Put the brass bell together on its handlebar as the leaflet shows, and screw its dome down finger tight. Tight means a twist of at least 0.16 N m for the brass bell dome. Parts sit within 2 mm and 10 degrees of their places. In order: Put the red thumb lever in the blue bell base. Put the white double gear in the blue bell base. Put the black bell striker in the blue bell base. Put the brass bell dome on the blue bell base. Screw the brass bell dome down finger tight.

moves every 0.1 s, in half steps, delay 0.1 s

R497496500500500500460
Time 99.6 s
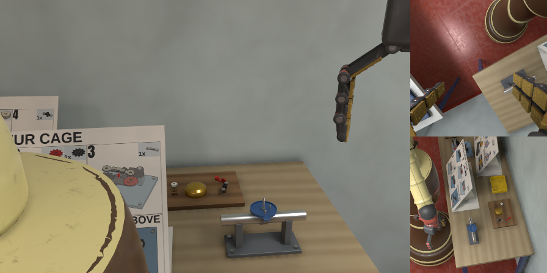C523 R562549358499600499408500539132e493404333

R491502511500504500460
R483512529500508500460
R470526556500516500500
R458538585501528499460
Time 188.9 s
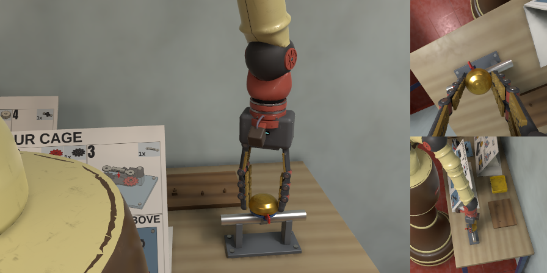C523 R527599407500600500402500522055e496435373

hold
hold
R499496499500508500500
R499496499500516500500
R499496499500522500500
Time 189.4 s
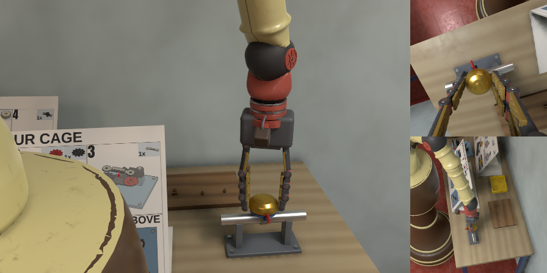C523 R527599407500600500403500523055e496435373

R499496499500522500500
R499496499500516500500
hold
hold
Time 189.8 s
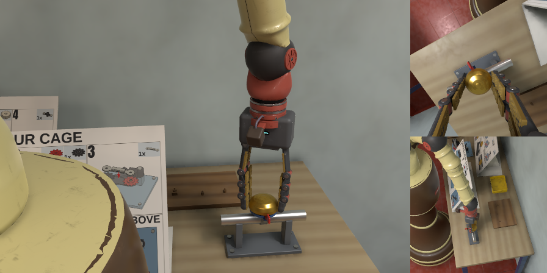C523 R527599407500600500406500534055e496435373

R499496499500502500517
hold
hold
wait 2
R499498499500500500500
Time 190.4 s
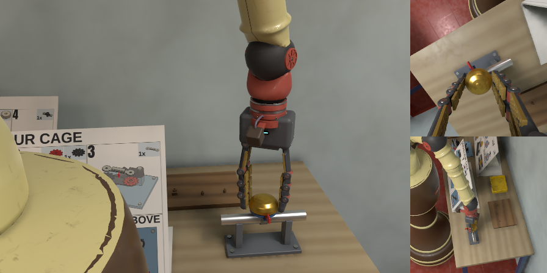C523 R527599407500600500406500535060e496435373

hold
hold
R497494497
R497480497
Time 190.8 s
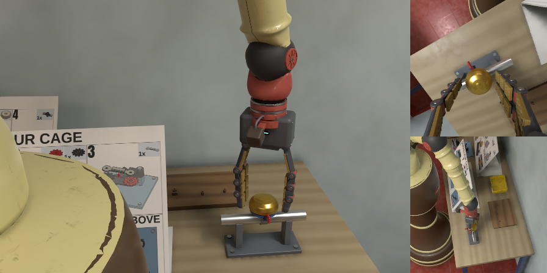C523 R527599407500600500406500535072e496435373

R497464497
R499442499
R497430497
R497430500
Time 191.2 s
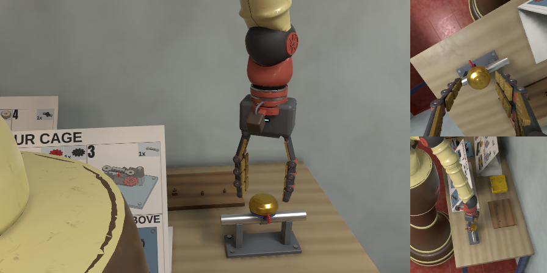C523 R527589407500600500406500535072e492428369

R497440500
R499454501
R500468500
R497484497
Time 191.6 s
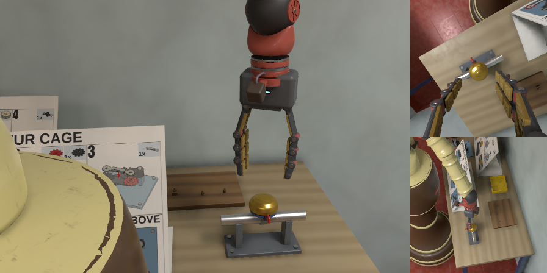C523 R527580407500600500406500535072e489423365

hold
R497496497
hold
hold
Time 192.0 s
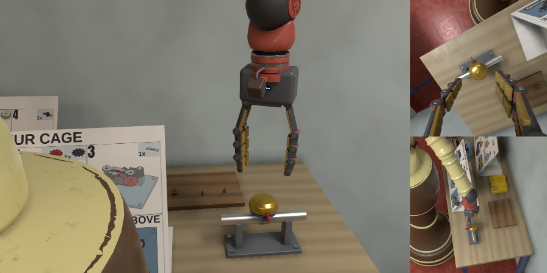C523 R527579407500600500406500535072e488422365

hold
hold
hold
hold
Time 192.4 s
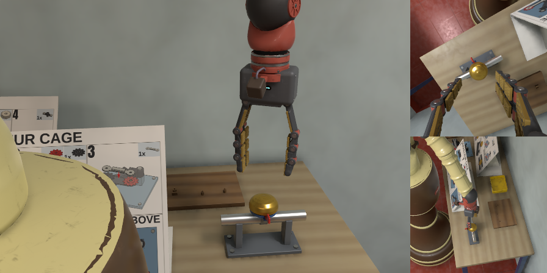C523 R527579407500600499406500535072e488422365

done
